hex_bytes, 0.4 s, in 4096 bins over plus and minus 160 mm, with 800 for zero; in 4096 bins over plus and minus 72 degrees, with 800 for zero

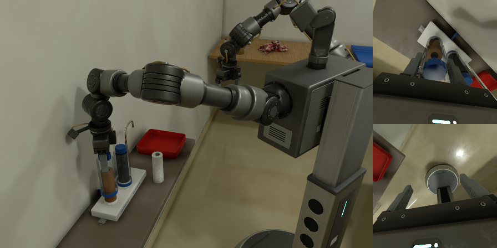R 193 621 1408, 0 100 0, 79 0 62, 110. L -271 651 893, 0 100 0, -17 0 98, 57. Base. Camera 854, 0 49 87, 100 0 0

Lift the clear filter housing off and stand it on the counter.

8008008008008008000008057F636B80080080090F800800800
